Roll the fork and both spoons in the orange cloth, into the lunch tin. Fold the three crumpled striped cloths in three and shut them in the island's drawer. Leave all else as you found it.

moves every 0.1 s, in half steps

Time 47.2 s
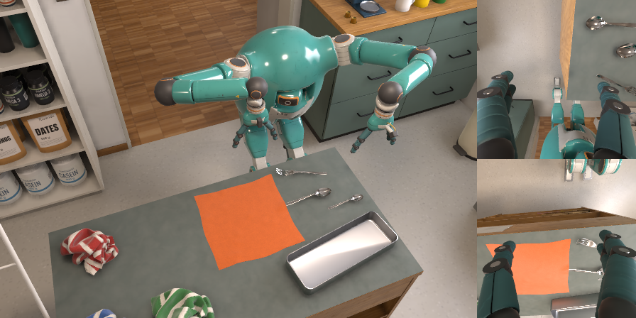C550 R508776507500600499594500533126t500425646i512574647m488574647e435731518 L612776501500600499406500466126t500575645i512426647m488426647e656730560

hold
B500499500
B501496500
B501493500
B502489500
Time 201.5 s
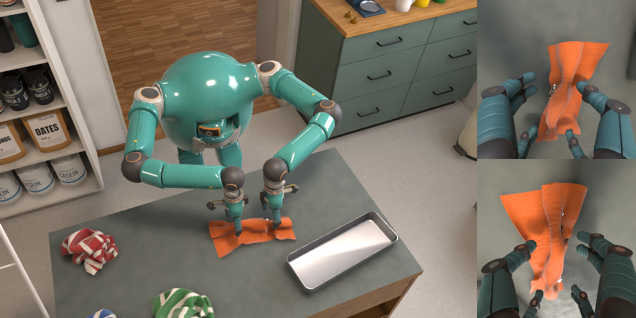C550 R490798435501600498474503596063t500460645i512539646m488540646e417748451 L521798442501600497526497404062t500540645i512461647m488461647e567742502

R471460528474494493500 L498462543474494491500
R464470535469494490500 L495470556469494490500
R465484539468494490500e440478507 L493484558469494490500
R469498539468494492500e449482508 L492498553470494492500
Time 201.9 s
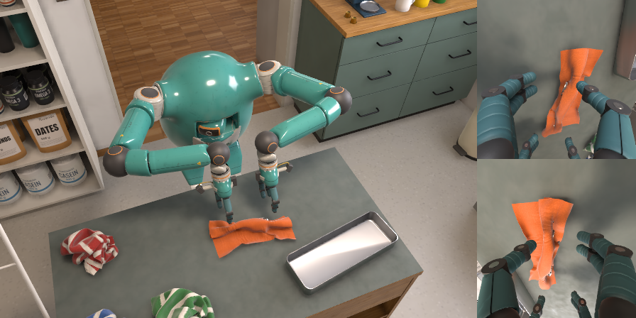C550 R483793442509596474471528591063t500460645i512539646m488540646e405743452 L520792453510596474529472409062t500540645i512461647m488461647e575735510

R473506538470496492500 L491506547470496492500
R477512539470496492500 L490514545469496490500
R481514538472496491500 L489516539472498491500
R488512525483498495500 L492512524483498495500e502496502
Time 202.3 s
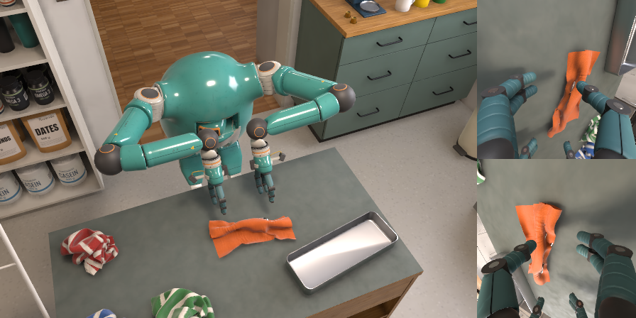C550 R478795450517587454471549582063t500460645i512539646m488540646e398742453 L518795462516587454529451418062t500540645i512461647m488461647e578734514

hold
R500502500 L500500500500500500500
hold
hold
hold
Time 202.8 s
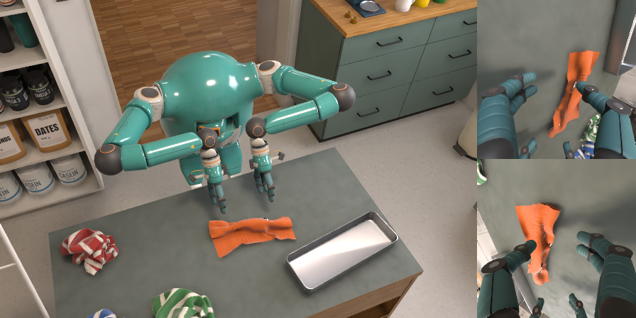C550 R478795450516587453471549582063t500460645i512539646m488540646e398742453 L518795462517587453529450418062t500540645i512461647m488461647e578733514

hold
hold
hold
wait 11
R512492465511500504500t500507500i500493500m500493500 L515492462513500504500t500493500i500507500m500507500
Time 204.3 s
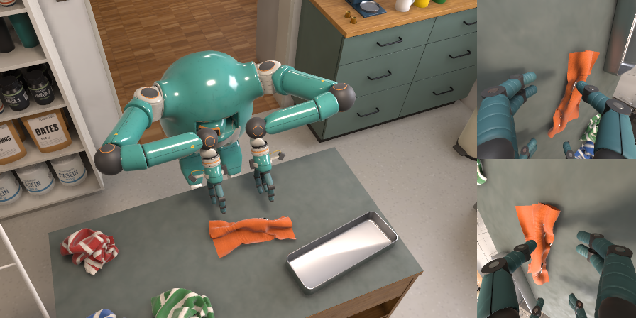C550 R478795450516587454471549582063t500460645i512539646m488540646e398742453 L518795462517587453529450418062t500540645i512461647m488461647e578733514

R525484428524500508500t500512500i500488500m500488500 L531484427524500510500t500488500i500512500m500512500
R529486417530500508500t500512500i500488500m500488500 L537488417529500511500t500488500i500512500m500512500
R526492424530500508500t500512500i500488500m500488500 L536494422531500510500t500488500i500512500m500512500
R523496430526500509500t500502500i500499500m500499500 L531496427529502511500t500491500i500509500
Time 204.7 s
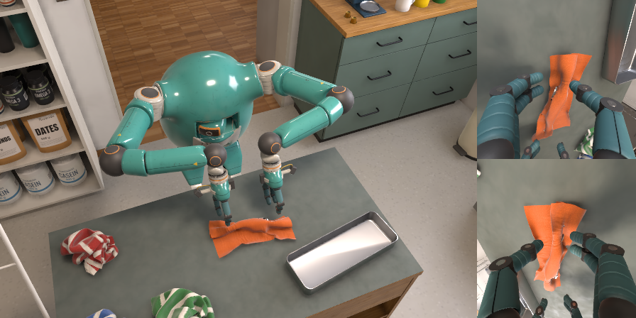C550 R484793435510596472468529590038t500472645i512527646m488527646e403742452 L525793446510596472532470410037t500528646i512473647m488473647e576735511

R522502435524498508500t500506498i500495499m500495499 L529500429526502509500t500495499i500504499m500504499
R522512437524496508500t500501500i500499500m500499500 L529512429522502506500t500497500i500503500m500503500
R520524437522494508500t500506499i500495499m500495499 L529524431520502506500t500497499i500503499
R518530446520492508500t500501501i500498501m500498501 L526532444522504506500t500492498i500507499m500506499
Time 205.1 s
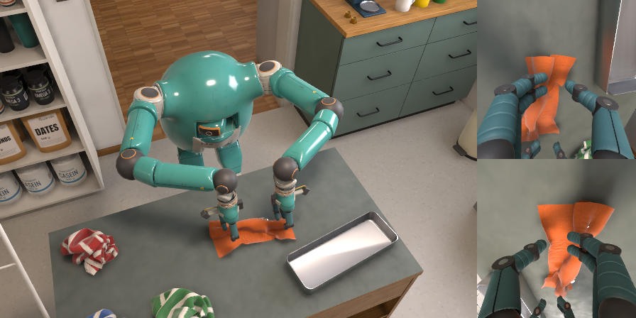C550 R488795421504600491464509593030t500476645i512524646m488524646e416746451 L531795432503600491531490406026t500522645i512479646m488479646e566741502

R513532461518492507500t500502500i500498500m500498500 L518532458519504504500t500499500i500501500m500501500
R506530480511496504500t500508498i500494499m500494499 L510530476511502502500t500495499i500504499m500504499
R501526494t500501500i500499500m500499500 L504528491t500502502i500500501m500501501
R500524500t500506499i500495499m500495499 L502526500t500497499i500503499m500503499
